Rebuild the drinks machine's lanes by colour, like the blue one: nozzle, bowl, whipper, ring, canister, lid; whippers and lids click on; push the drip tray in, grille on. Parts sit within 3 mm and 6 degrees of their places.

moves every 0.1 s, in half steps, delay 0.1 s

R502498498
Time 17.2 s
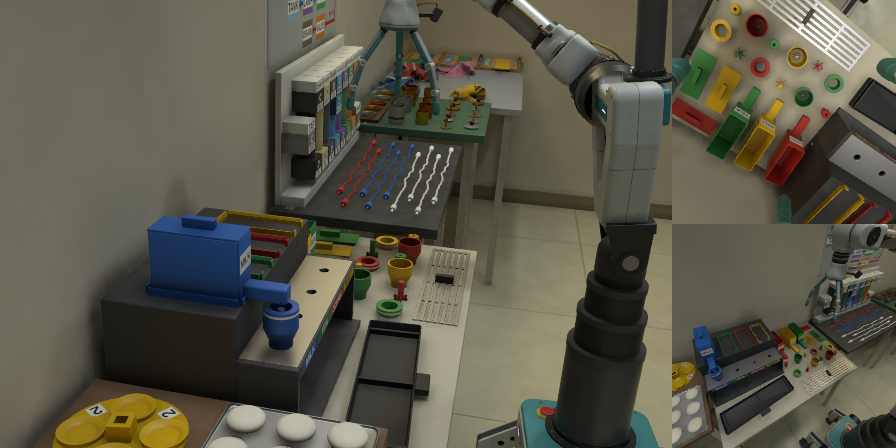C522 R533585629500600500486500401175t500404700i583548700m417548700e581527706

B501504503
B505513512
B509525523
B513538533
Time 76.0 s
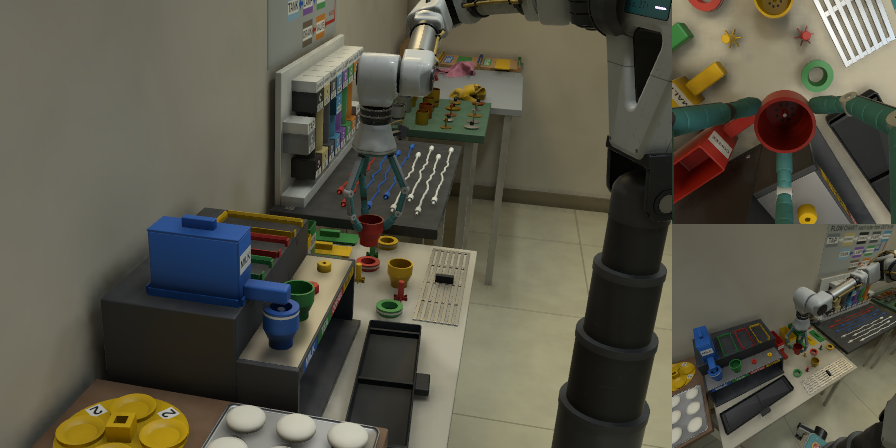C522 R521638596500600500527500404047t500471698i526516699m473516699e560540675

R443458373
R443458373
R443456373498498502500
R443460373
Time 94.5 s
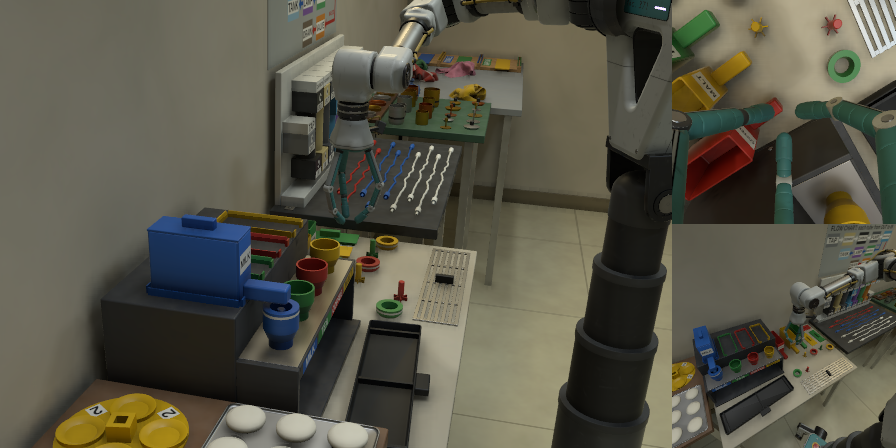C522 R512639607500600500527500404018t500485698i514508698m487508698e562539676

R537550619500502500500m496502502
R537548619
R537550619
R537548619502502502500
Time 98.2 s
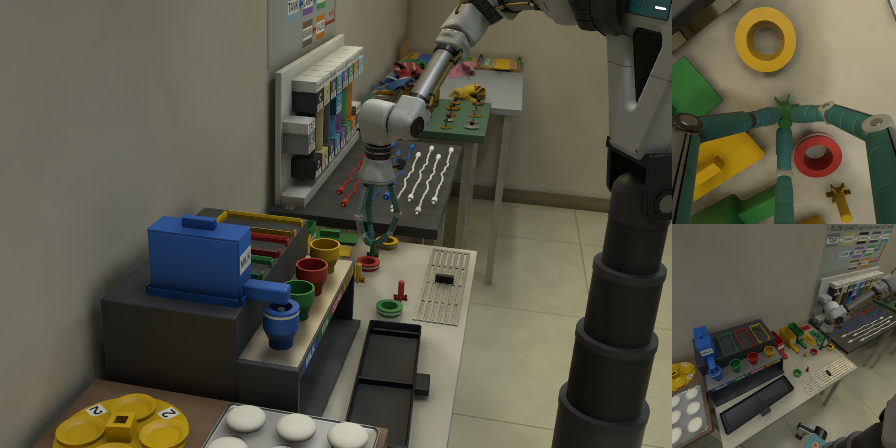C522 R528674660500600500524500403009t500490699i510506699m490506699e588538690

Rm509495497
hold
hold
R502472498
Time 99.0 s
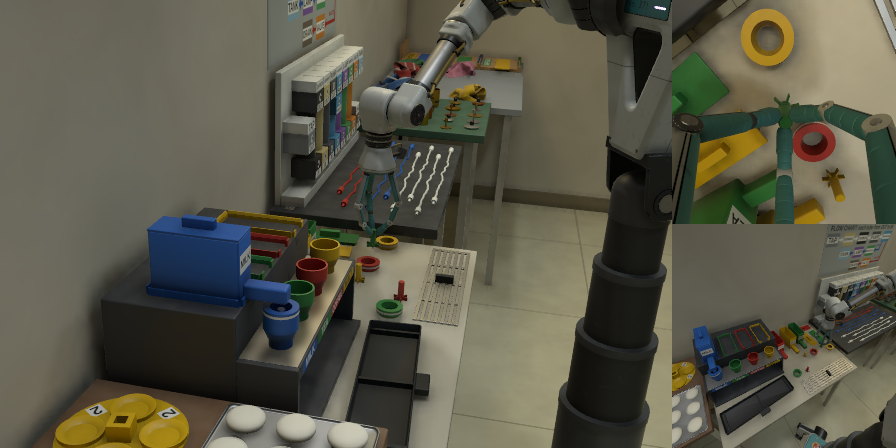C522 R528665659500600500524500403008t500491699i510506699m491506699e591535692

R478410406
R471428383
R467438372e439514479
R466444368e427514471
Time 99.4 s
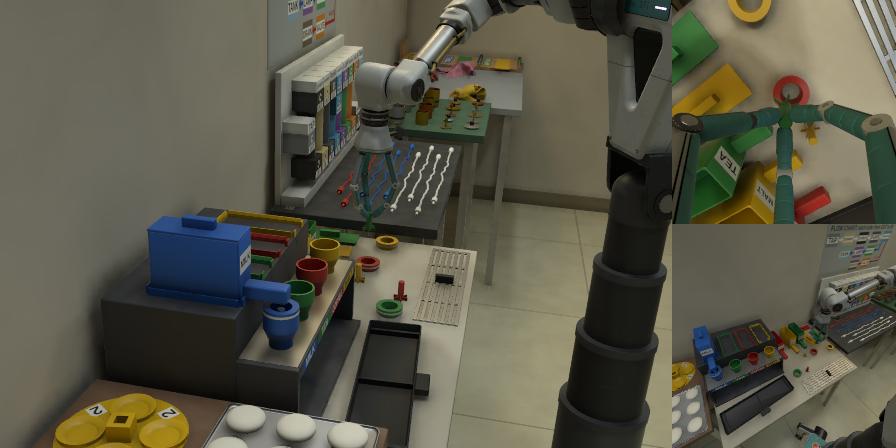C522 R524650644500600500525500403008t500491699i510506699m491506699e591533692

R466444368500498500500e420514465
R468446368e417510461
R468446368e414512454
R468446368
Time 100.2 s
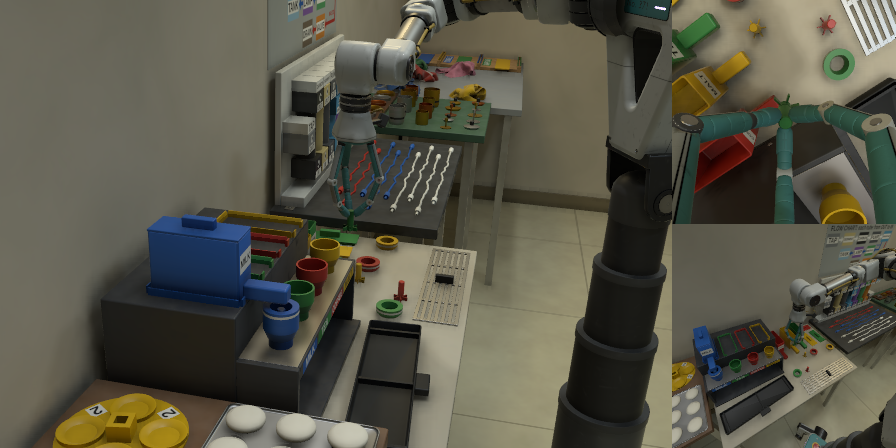C522 R511632598500600500526500403008t500491699i510506699m491506699e558538673

R468444368e414494415
R468444368500498500500i490496497m508494497e415488406
R466444368
R468446368
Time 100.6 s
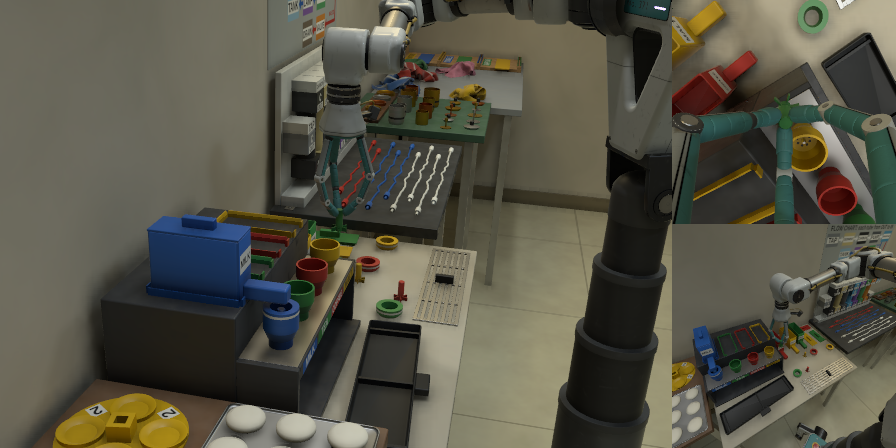C522 R506624579500600500527500404008t500491699i509506699m490506699e547538662

R468446368
R468444368
R468446368i492495496m510495496
R468446368e451478385
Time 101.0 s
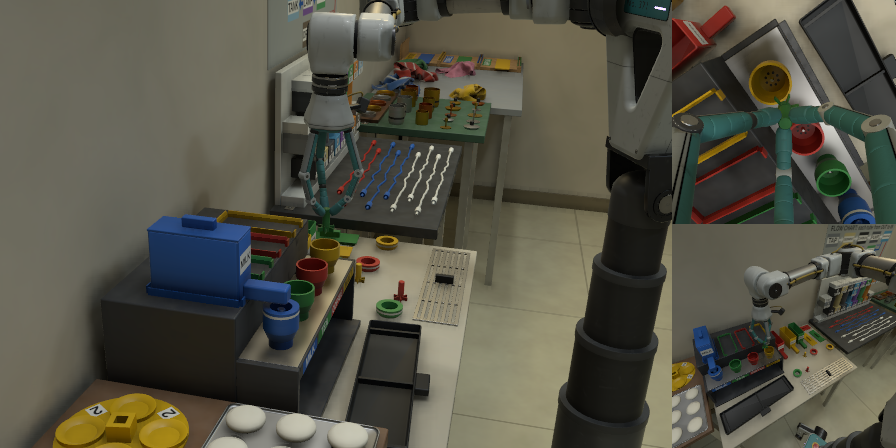C522 R500616557500600500527500404008t500491699i509506699m490505700e534536644

R468446368498498502500e457474380
R468448368
R469458372
R475502389
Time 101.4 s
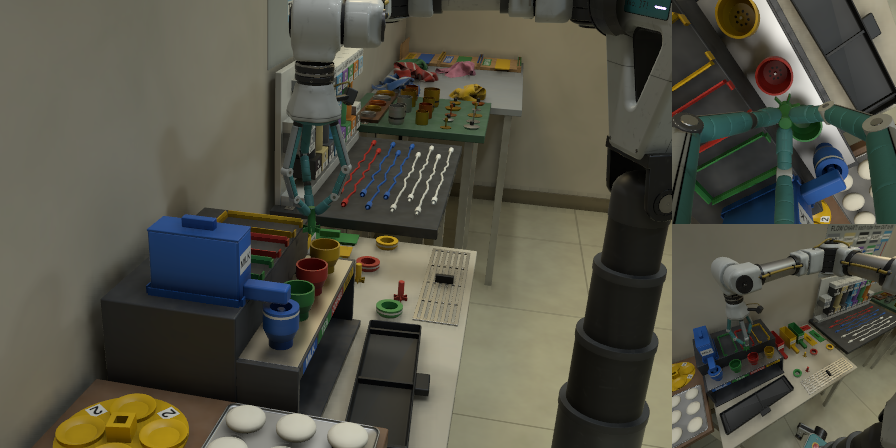C522 R494607535500600500528500404008t500491699i510506699m491506699e526532624

R482552416500498500500
R490598449
R495616476e502556469
R501608494
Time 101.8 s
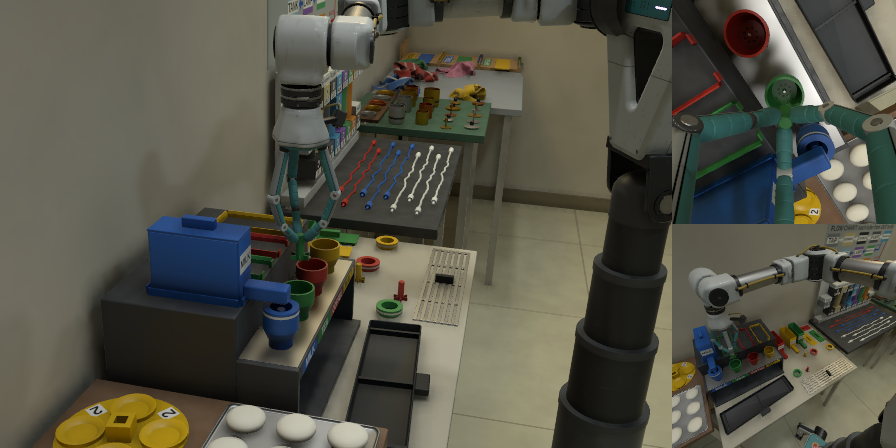C522 R490619521500600500529500404008t500491699i510506699m491506699e524538607

R502586500
R504552499
hold
hold
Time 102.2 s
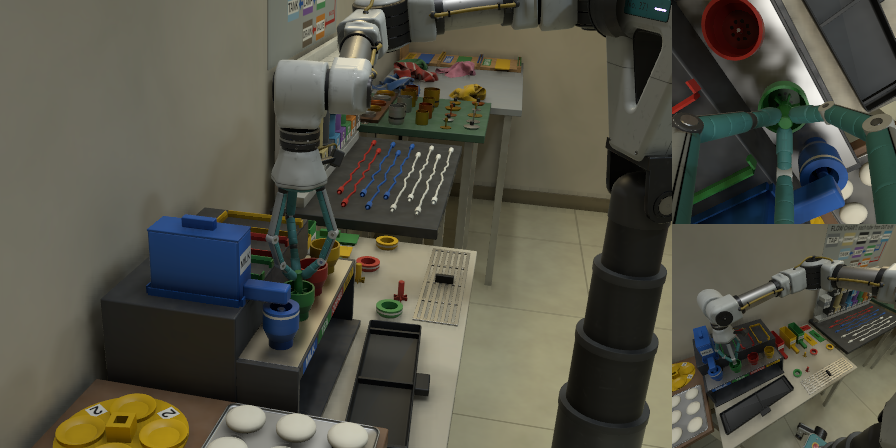C522 R490630521500600500529500404008t500491699i510506699m491506699e524543606

R504500499
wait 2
R502498500
R500500500
R500504500
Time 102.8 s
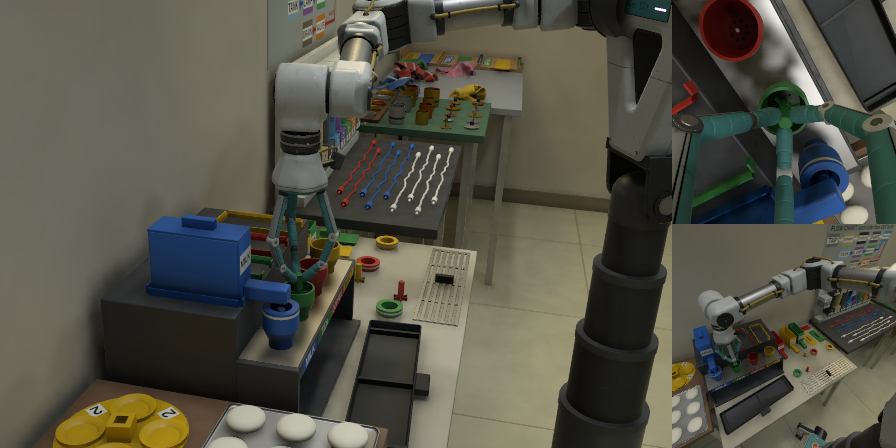C522 R490630522500600500529500404008t500491699i510506699m491506699e524543606

R500508500
R502510500
R502510498
R504510497
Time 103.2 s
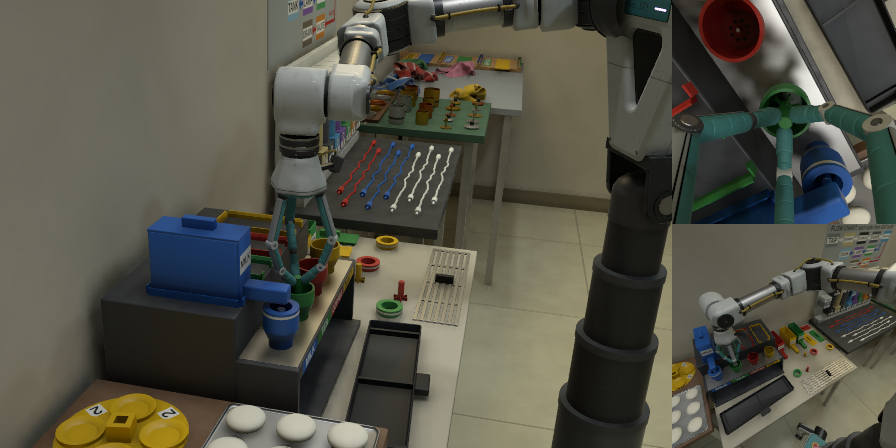C522 R490632522500600500529500404008t500491699i510506699m491506699e525544606

R504510497
R504510499
R502510500
R502508500
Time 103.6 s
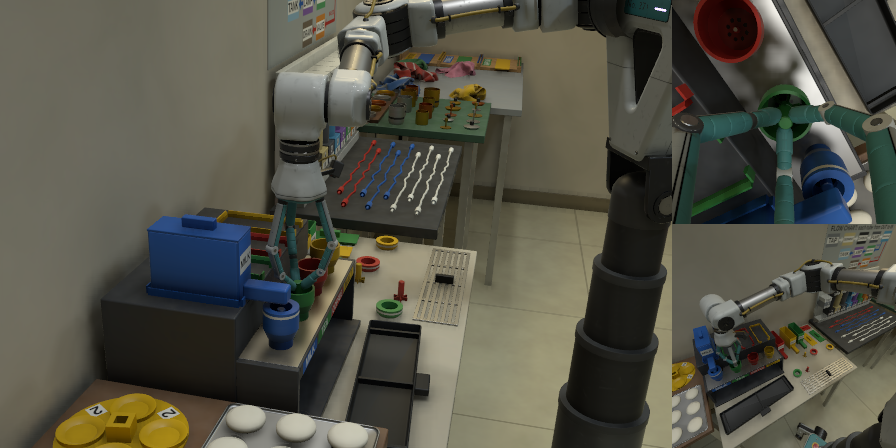C522 R490634522500600500529500404008t500491699i510506699m491506699e525545606

hold
R502498500
hold
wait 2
R504498497
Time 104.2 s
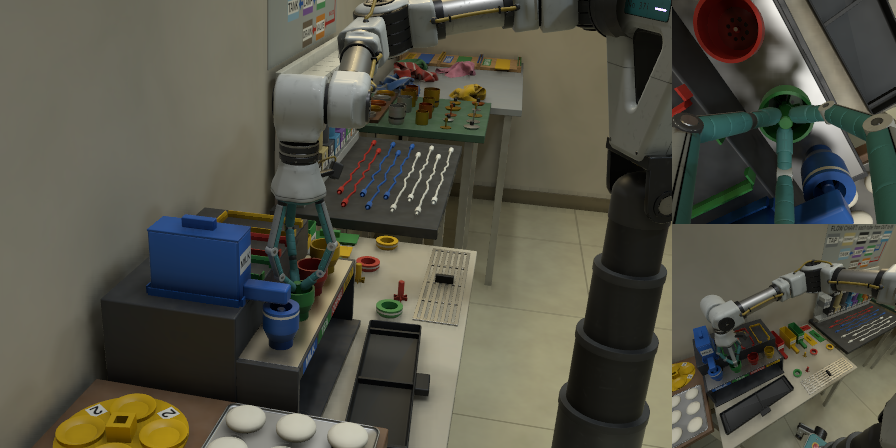C522 R490634522500600500529500404008t500491699i510506699m491506699e525545606

hold
Rt500504498i494496498m506496497
Rt500501500i498499500m502499500
Rt500499500i501500500m499500500
Rt500499500i501501500m499501500
R502498500t500498500i502501500m498501500
Rt500498500i502502500m498501500
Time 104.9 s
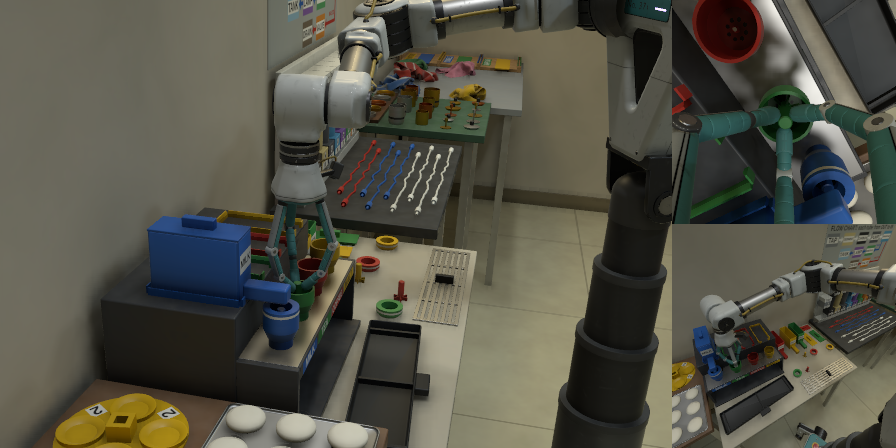C522 R490634522500600500529500404012t500489699i512507699m489507699e525545605

Rt500497500i502502500m498501500
Rt500497500i501501500m498501500
Rt500497500
hold
Rm499500500
R504496499i501500500
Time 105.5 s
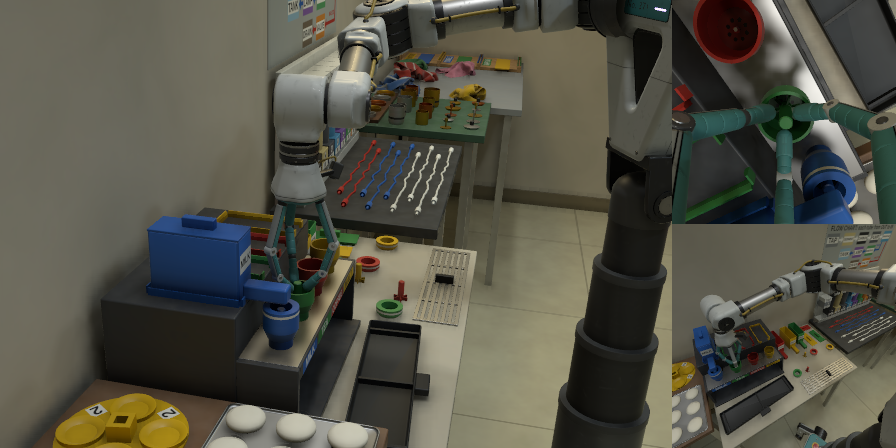C522 R490634522500600500529500404019t500484699i513508699m486508699e525545606

R504492497
R504486497
R502480498
R502476500
R502474500
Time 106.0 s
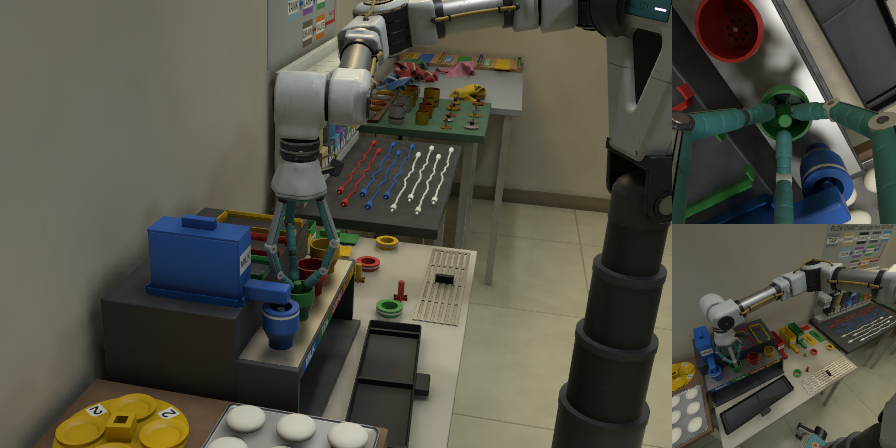C522 R490633522500600500529500404019t500484699i514508699m486508699e525545606

R502480500
hold
hold
hold
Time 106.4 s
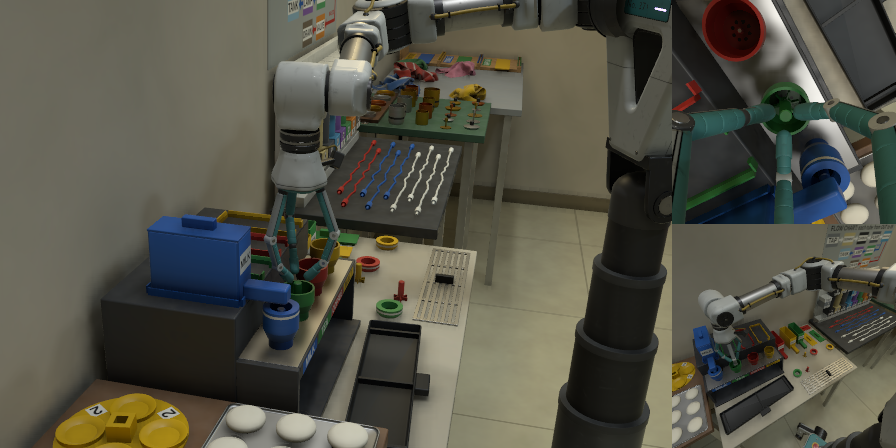C522 R490630522500600500529500404019t500484699i514508699m486508699e525543606

R504494499t500499500m499501500
R507476507t500496500i503502500m497502500
R516456519
R534456550
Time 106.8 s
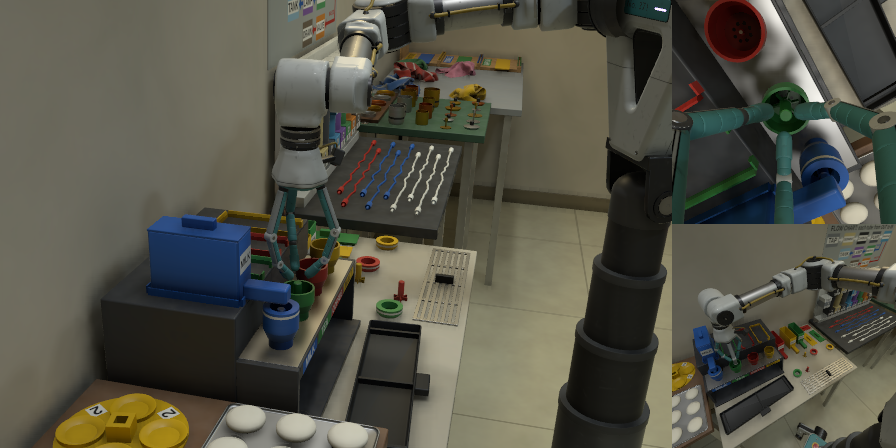C522 R490628523500600500529500404024t500481699i516509699m484509700e525543607

R553470584
R567494607e520492616
R572514619502502498500
R574530620
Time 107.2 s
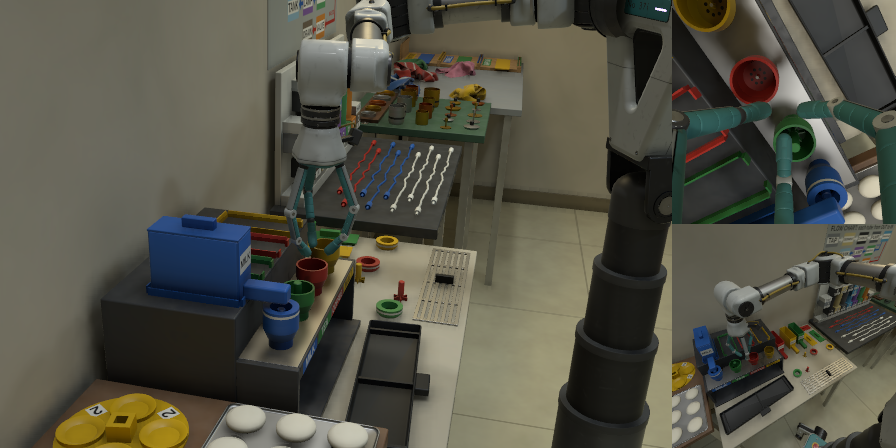C522 R498624536499600500529500404027t500480699i517510699m483510700e526540621

R576536620
R576538620500502500500
R576538620500502500500
R576538618
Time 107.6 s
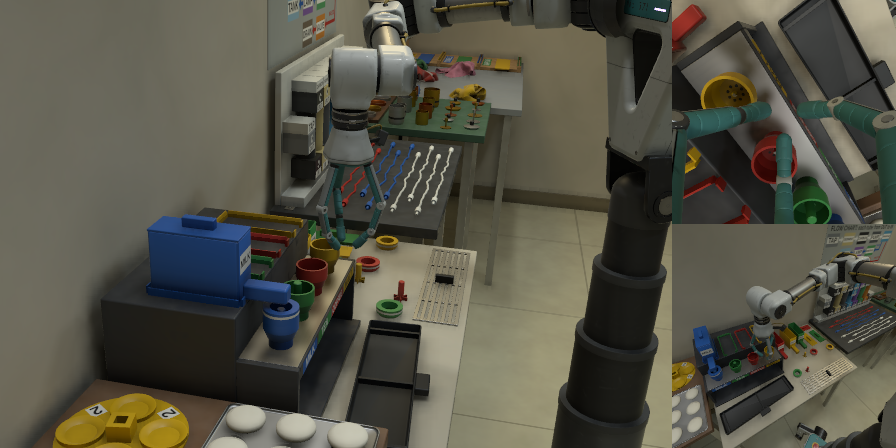C522 R510630556499600500528500404027t500480699i517510699m483510700e534542641

R576540618
R576540618502502500500e582502606
R574538618e589498605
R576540618e597494601
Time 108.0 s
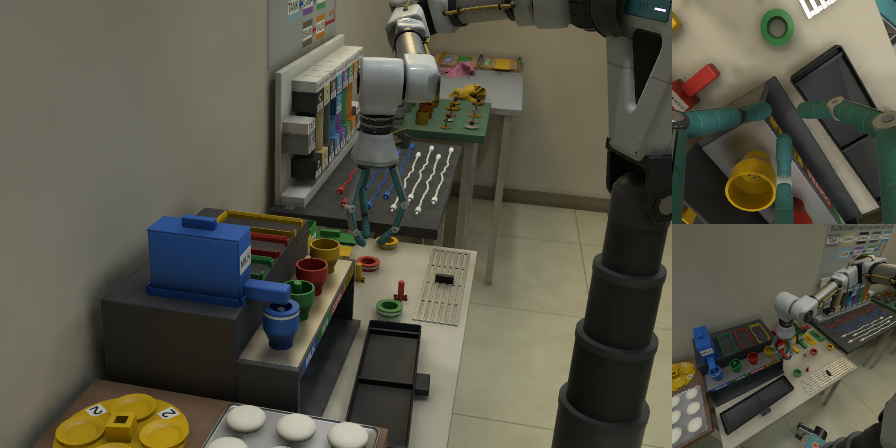C522 R523637576499600500527500404027t500480699i517510699m483510700e546544660

R573546616500502498500e602492594
R570558609
R564574600
R552594582502502500500
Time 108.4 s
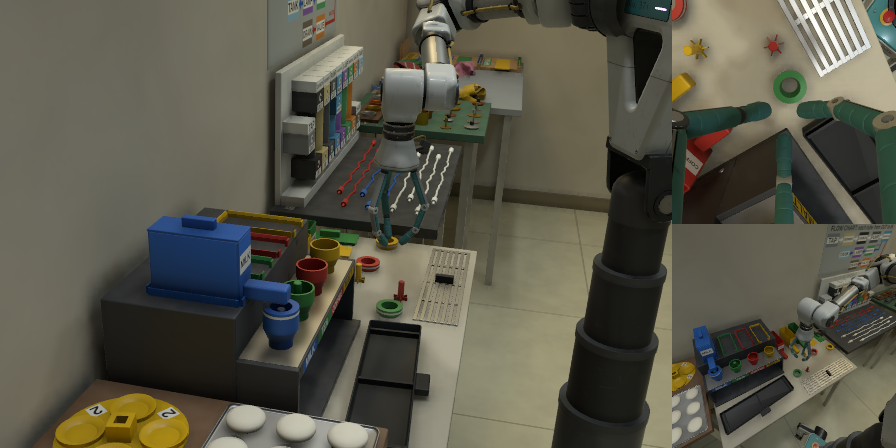C522 R534646595500600500526500403027t500480699i517510699m483510700e562543675

R541606563
R526600538
R516582521
R507550507
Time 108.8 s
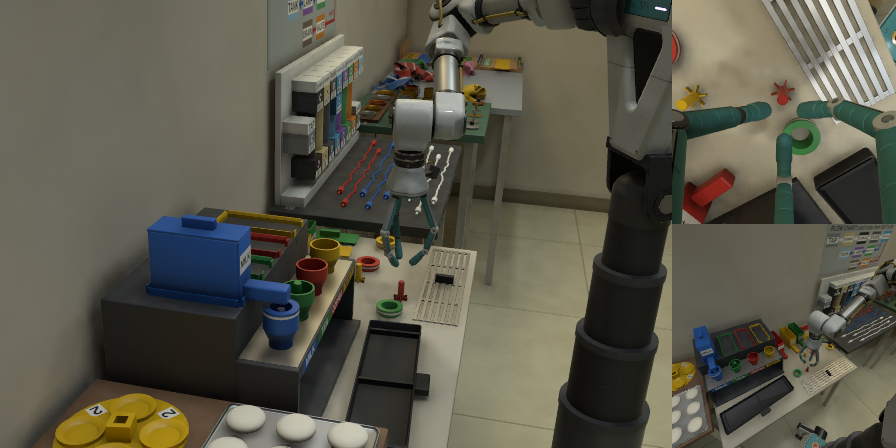C522 R540662606500600500525500403027t500480699i517510699m483510700e570547680

hold
hold
hold
hold
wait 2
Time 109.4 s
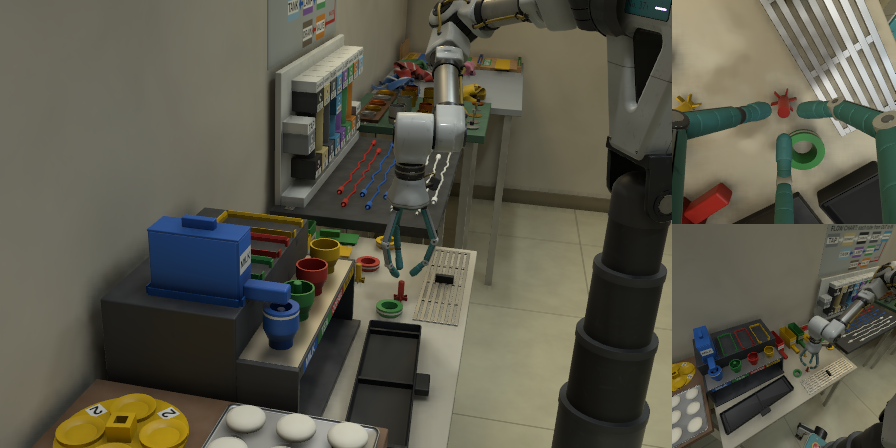C522 R541667606500600500525500403027t500480699i517510699m483510700e570549680

R502514498
R502530498
R502538500
R502534500
R502522500
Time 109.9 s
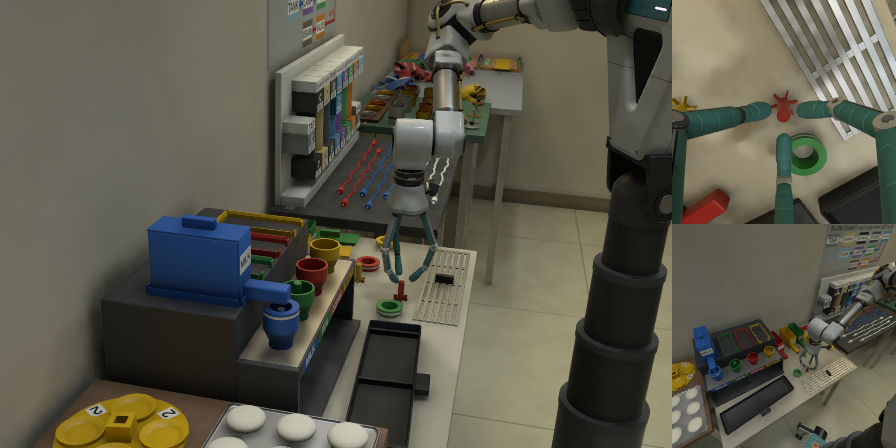C522 R541672606500600500525500403027t500480699i517510699m483510700e569552678

hold
R502502498
hold
hold
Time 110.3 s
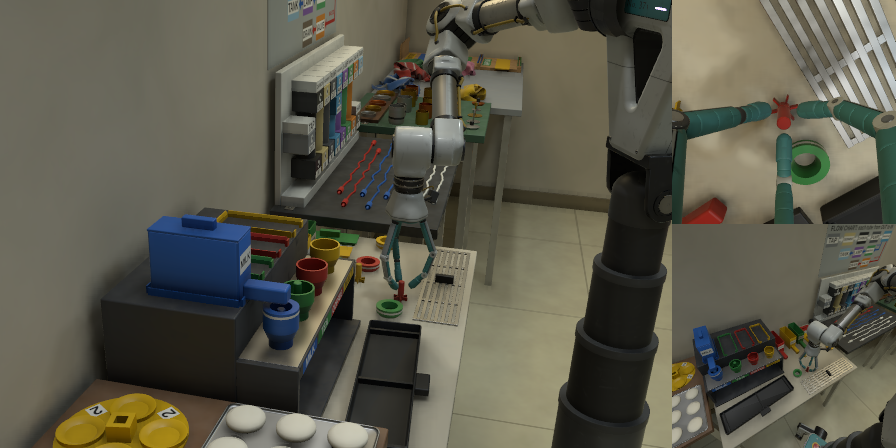C522 R541674606500600500525500403027t500480699i517510699m483510700e569553678

Rt500504500i497498500m504497500
R502498500498502500500
Rt500504500i497498500m504497500
Rt500504500i497498500m505498500
Rt500504500i497498500m505498500
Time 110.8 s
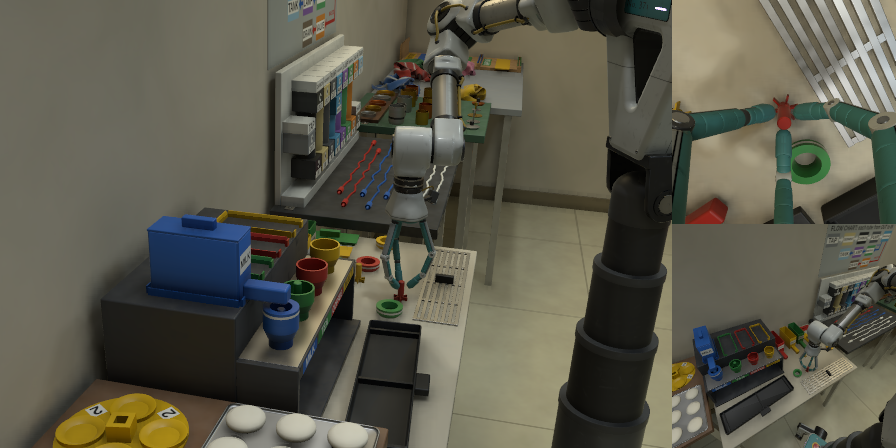C522 R541674606500600499524499403016t500485699i514508699m488507700e569552678

R502496498t500504500i497498500m505498500
Rt500504500i497498500m504497500
Rt500505500i496498500m500499500
Rt500502499i497498499m504497498
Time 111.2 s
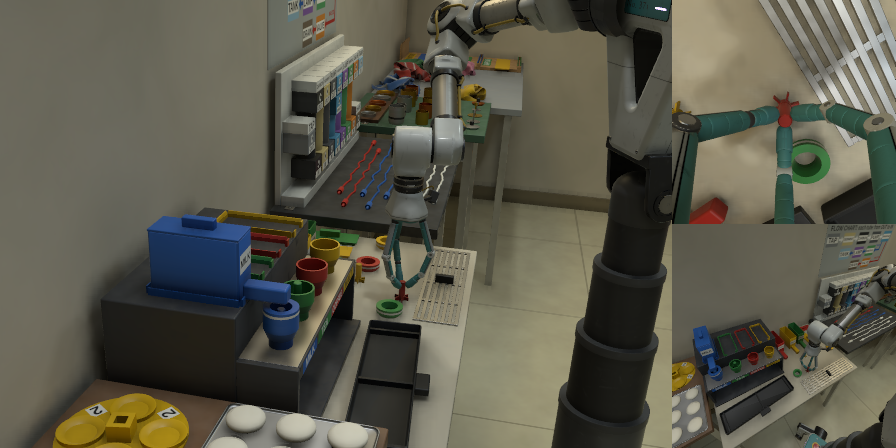C522 R541674606500600499524499403010t500489700i512507700m492505700e569552678

Rt500506497i492495496m510494495
Rm510494496
Rt500504499i494497498m507496498
Rt500504499
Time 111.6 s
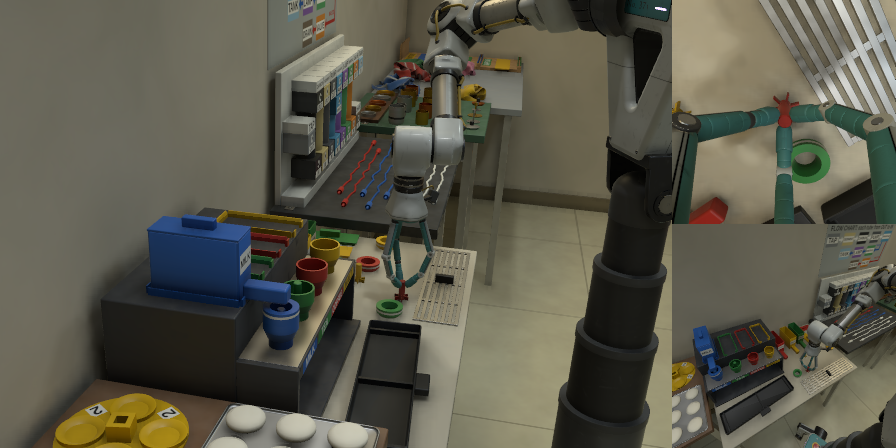C522 R541674606500600499524499403008t500489699i511506699m492505699e569552678

hold
Rm507496497
hold
Rt500505498
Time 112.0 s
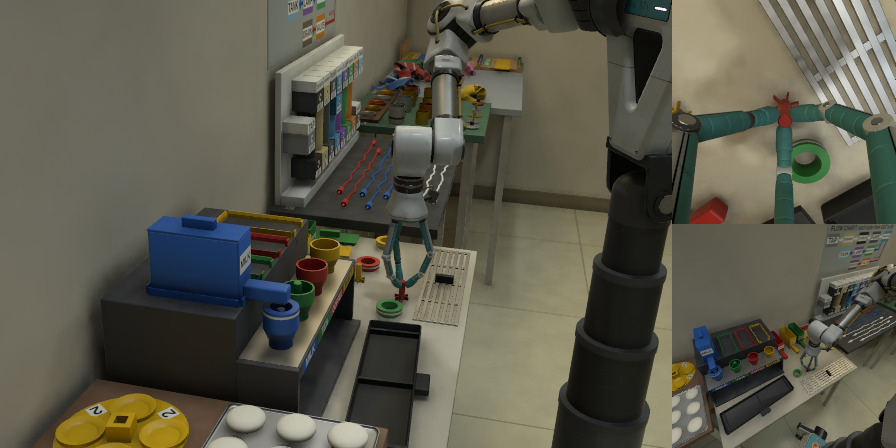C522 R541674606500600499524499403009t500489699i511506699m492505699e569552678

Ri493496497
hold
Rm508496497
R502484498
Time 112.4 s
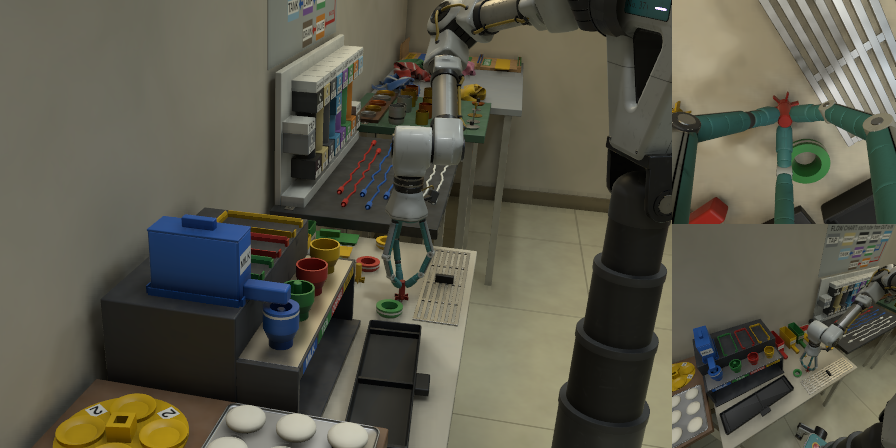C522 R541674606500600499524499403008t500489699i511506699m492505699e569552678

R502460498t500506498
R499428494i492496497m508495496e509464517
R493396485
R479382467
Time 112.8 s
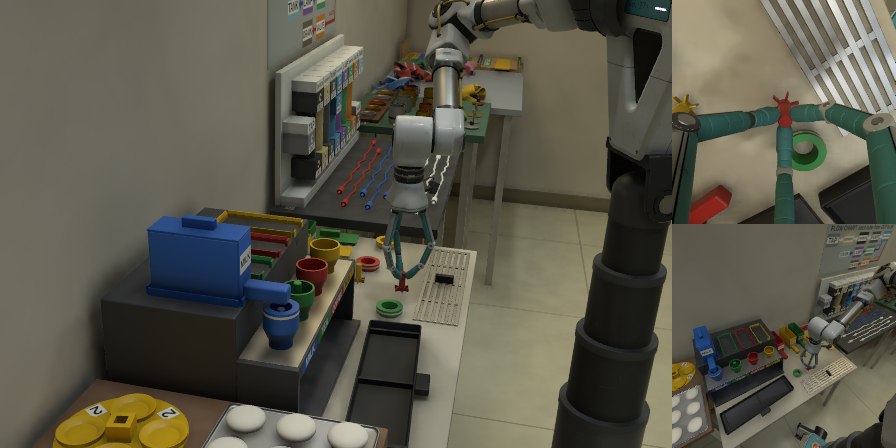C522 R540667606500600499524499403008t500489699i511506699m493505699e570550679

R462384442502498500500
R448396422m509495497
R439404408
R434410403500498500500i491495497
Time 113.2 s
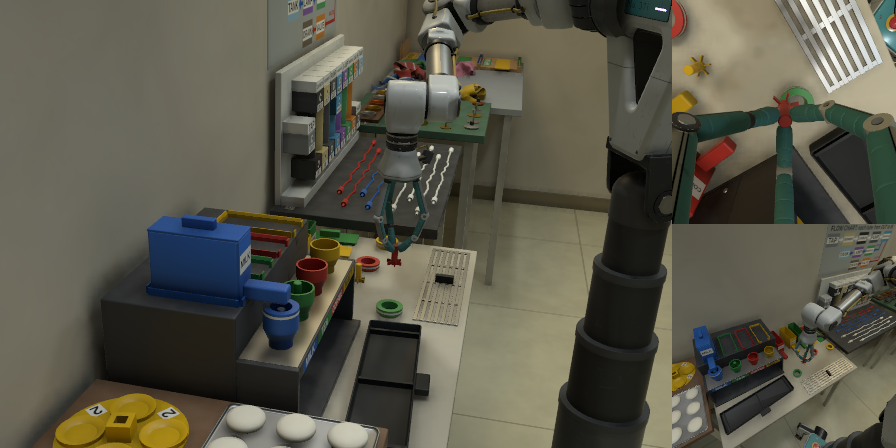C522 R534649597500600500525500403008t500489699i511506699m493505699e566545678

R434412401e420478434
R434412401500498500500
R432412399500498500500
R432412399
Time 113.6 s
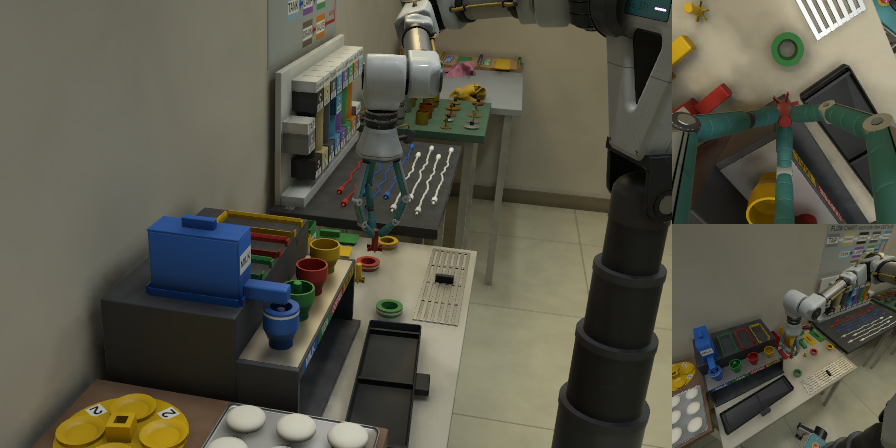C522 R522634581500600500526500403008t500489699i511506699m493505699e552542667

R432412401500498500500
R434412401
R434412401
R434412401e446460411
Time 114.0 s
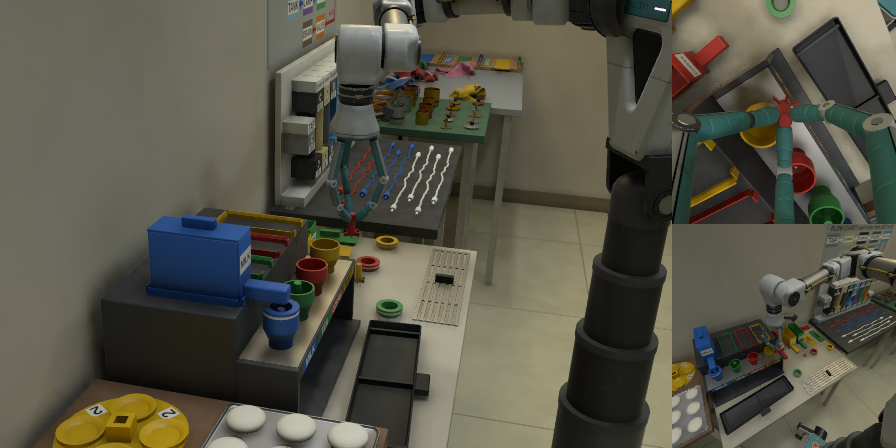C522 R510620565500600500527500404008t500489699i511506699m493505699e539537653

R434412401498498502500e452460409
R439442408e458472408
R448494418
R462554442500498500500
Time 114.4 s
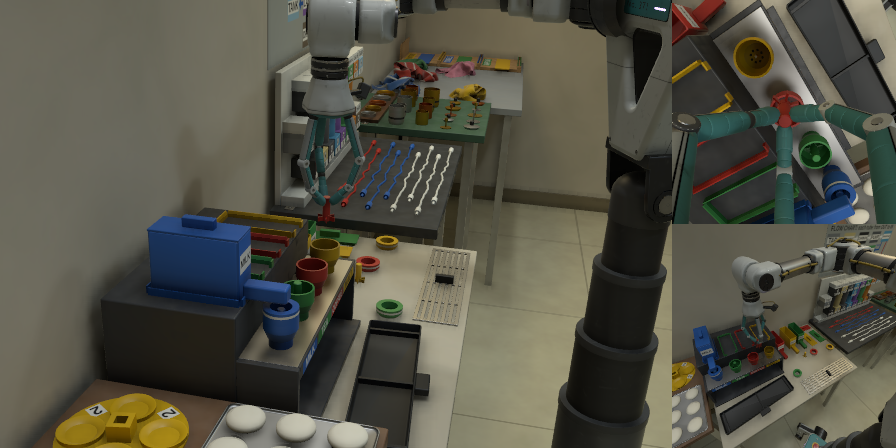C522 R499608549500600500527500404008t500489699i511506699m493505699e531531637

R479598467
R491610487
R501598496
R504570499
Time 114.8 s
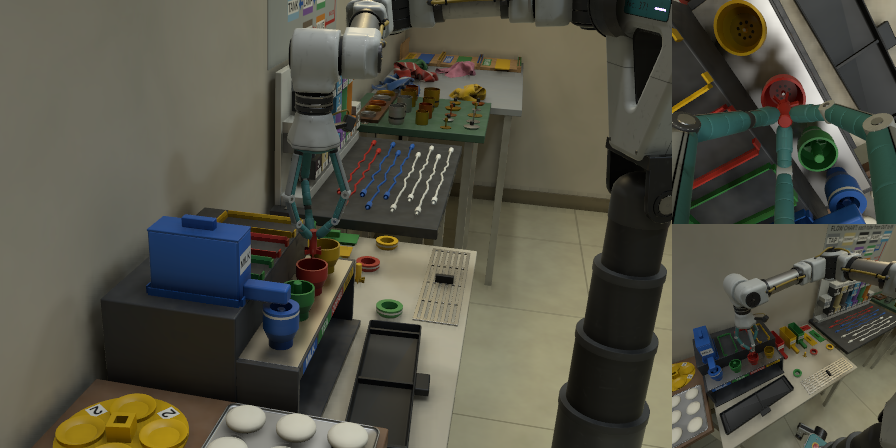C522 R495623543501600500528500404008t500489699i511506699m493505699e528538628

R504538499
hold
hold
hold
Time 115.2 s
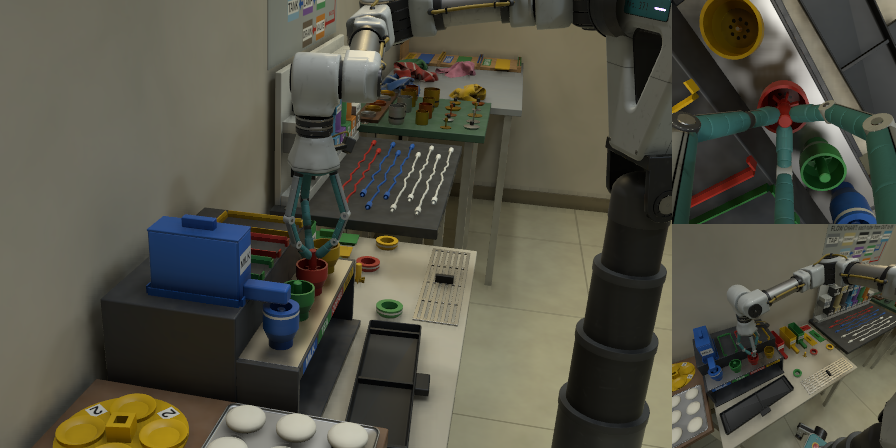C522 R495630543500600500528500404008t500489699i511506699m493505699e528543628

R502498498
R502498498500498500500
R500500500498498498500e501496506
R500502500495498497500
R498504500
R500508500
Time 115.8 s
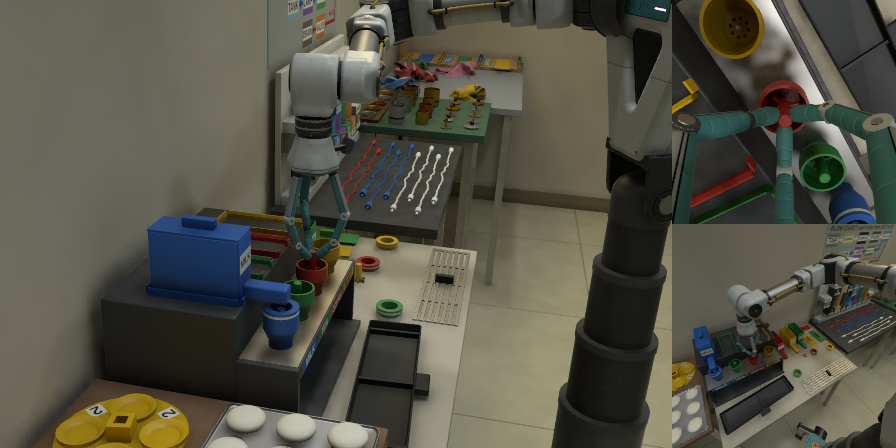C522 R495631543501600498529498404008t500489699i511506699m493505699e529542628

R502510500
R502510500
R502510500
R502510498
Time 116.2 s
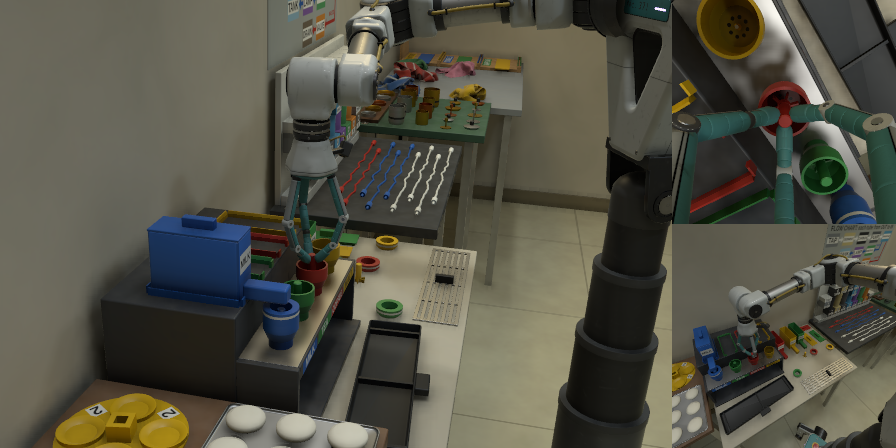C522 R494632543502600498529497404008t500489699i511506699m493505699e529543628

R504512497
R504510497
R504506499
hold
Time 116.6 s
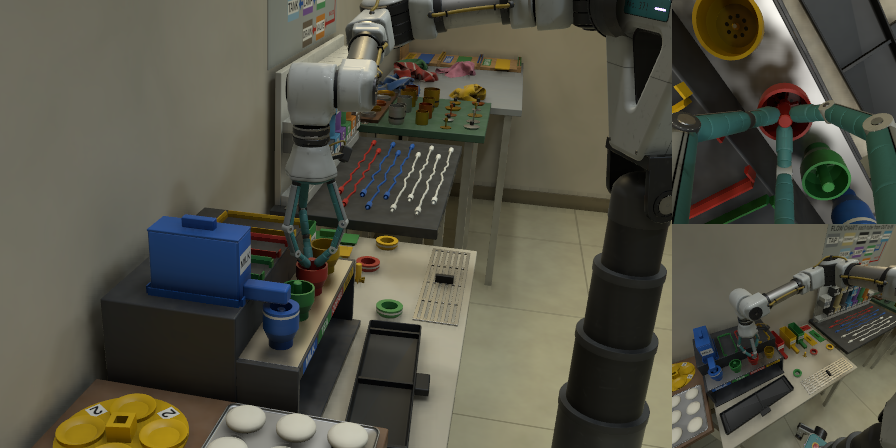C522 R495635543502600498529497404008t500489699i511506699m493505699e529544628

hold
Rt500503499i495498498m505497498
Rt500499500i500500501m501500500
Ri501500500m499500500
Rt500498500i501501500m499501500
Rt500498500i502501500m498501500
Rt500497500i502501500m498501500
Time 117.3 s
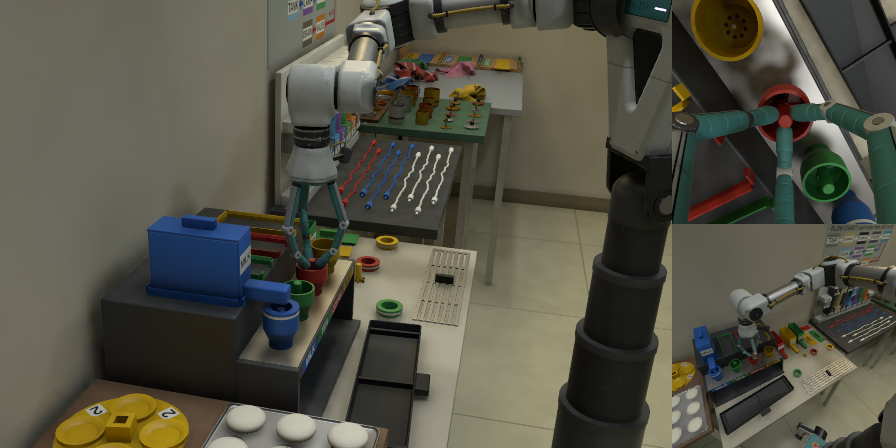C522 R495635543502600497529497404011t500488699i512507699m491506700e529544628

Rt500499500m498501500
Rt500499500m496502500
R502496498t500499500
R502494498
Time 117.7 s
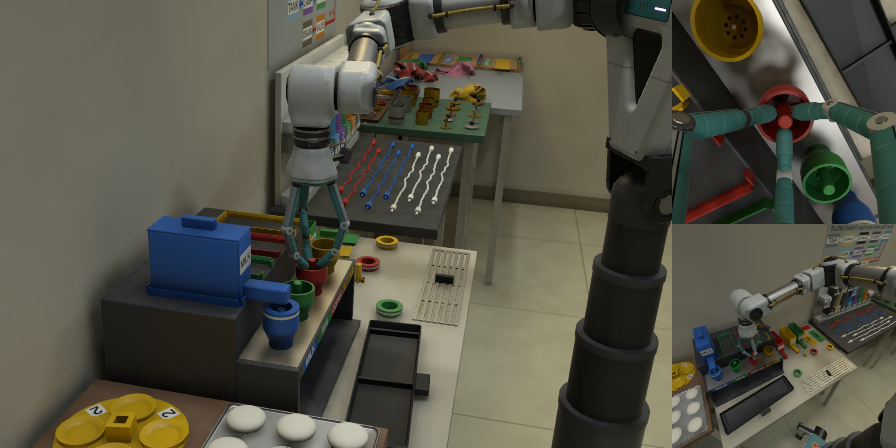C522 R495635544502600498529497404018t500485699i514508699m487508699e529545628

R502490498
R502484498
R502478500t500499501
R504474499
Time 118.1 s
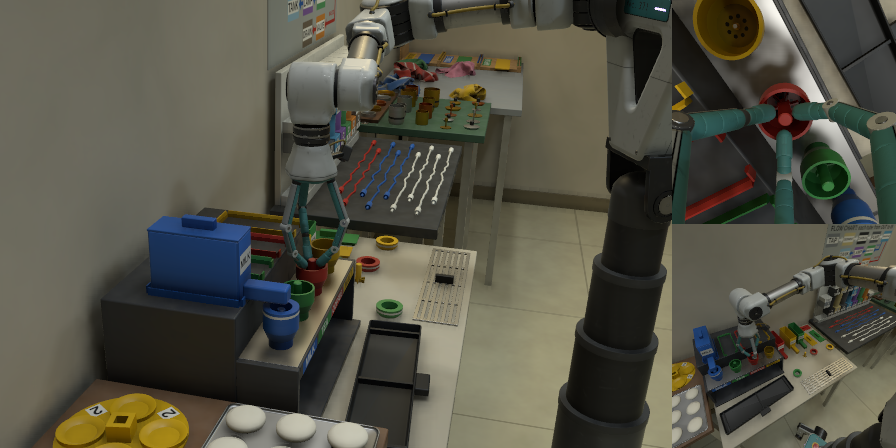C522 R494633543501600498529497404019t500484699i514508699m486508700e529544628

R504476499
hold
hold
hold
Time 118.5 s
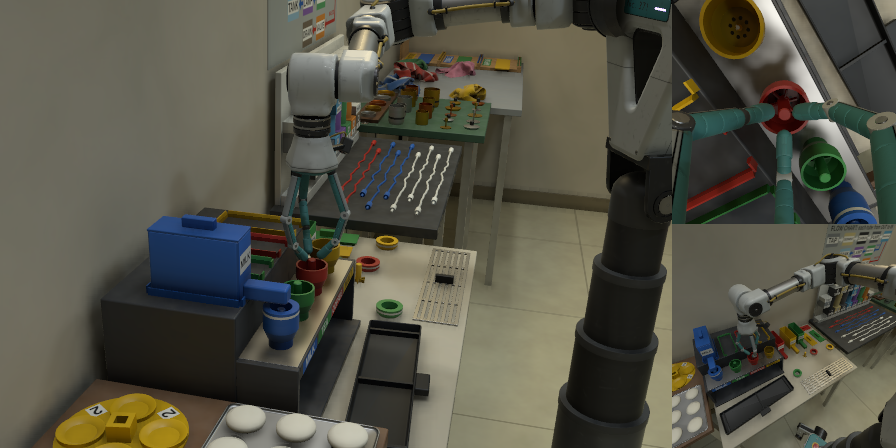C522 R495630544501600497529497404019t500483700i514508699m486508700e529543629

hold
R505476507t500497500i503502500m497502500
R508456523
R520456559
R530472594500502500500e534478591
